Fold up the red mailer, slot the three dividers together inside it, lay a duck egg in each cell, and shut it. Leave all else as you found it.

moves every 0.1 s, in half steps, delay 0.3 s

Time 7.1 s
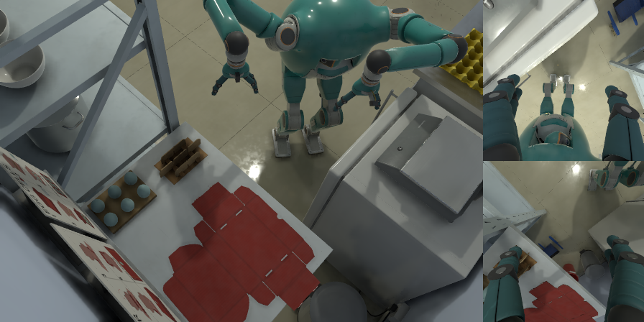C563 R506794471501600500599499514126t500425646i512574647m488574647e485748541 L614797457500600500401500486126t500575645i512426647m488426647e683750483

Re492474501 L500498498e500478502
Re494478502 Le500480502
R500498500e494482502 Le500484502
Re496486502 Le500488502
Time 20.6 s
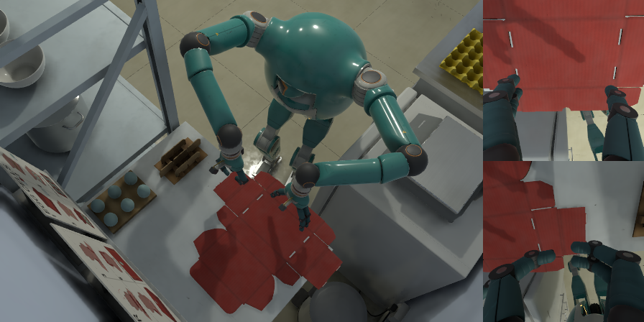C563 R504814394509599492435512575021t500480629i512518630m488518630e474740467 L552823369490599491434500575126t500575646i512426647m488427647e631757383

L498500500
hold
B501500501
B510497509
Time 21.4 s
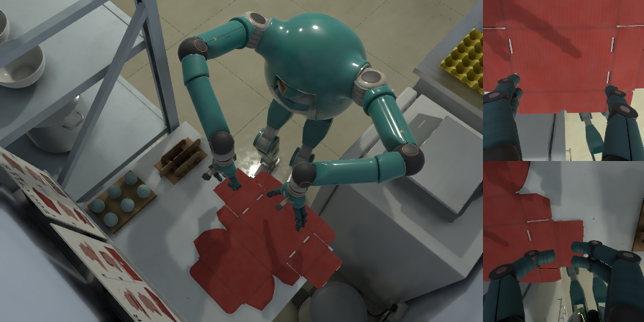C563 R500818391508599491434512574021t500480629i512518630m488518630e472743464 L550821368489599490433500574126t500575646i512426647m488427647e629757383

hold
hold
hold
hold
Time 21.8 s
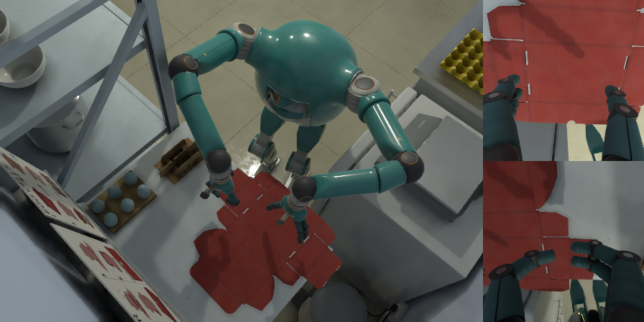C563 R498819377509599492429512570021t500480629i512518630m488518630e468743451 L549823357490599491429500570126t500575646i512426647m488427647e629757378

hold
hold
R502500502 L500502500
R498508498 L491520491
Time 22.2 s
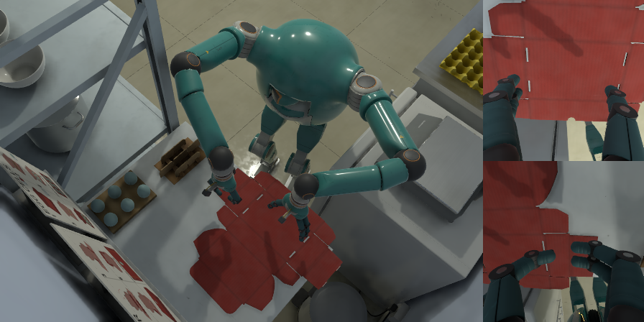C563 R499818379509599492429512570021t500480629i512518630m488518630e468743451 L550822359490599490429500571126t500575646i512426647m488427647e629757379

R494518494 L483538485
R493528489 L479546483
R491536487 L481546483500498500500
R491538487 L489538489
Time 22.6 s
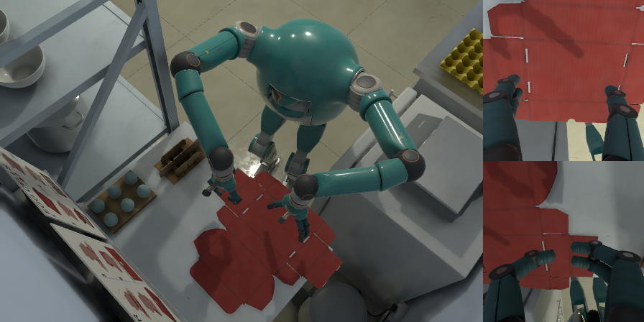C563 R499819379509599492429512570021t500480629i512518630m488518630e468744451 L550823358490599490429500570126t500575646i512426647m488427647e628757378

R491538487 L496530496
R493528489 L500522500
R496520494 L502520500
L500516500
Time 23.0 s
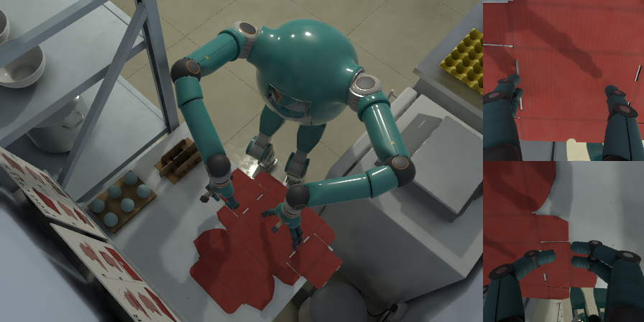C563 R497826376509599492430512570021t500480629i512518630m488518630e468748449 L546833355490599490429500570126t500575646i512426647m488427647e624762377

R500502500 L500514500
hold
Lt500500499
hold
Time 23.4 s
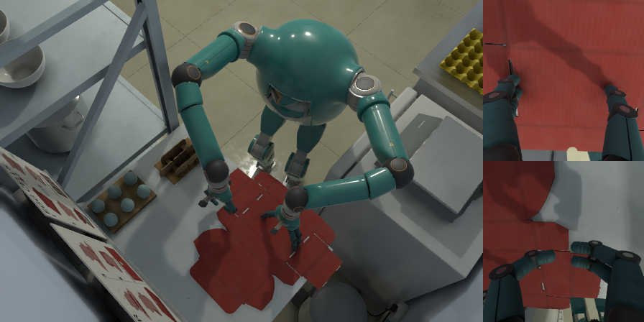C563 R496830375509599492430512570021t500480629i512518630m488518630e468751447 L546837355490599490428500570126t500575646i512426647m488426646e623764376

hold
R500514496500498500500 L502514498m500502501
R500528494 L502516498
R501536492 Lt500500501
